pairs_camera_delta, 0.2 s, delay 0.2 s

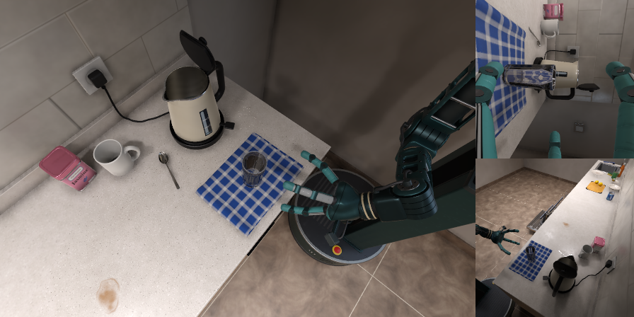R 137 60 614, -88 -34 31, 12 -82 -56, 148, tips 0 -85 153, 73 42 152, -73 42 153. Camera 723, 0 -43 -90

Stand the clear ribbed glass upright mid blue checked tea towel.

done
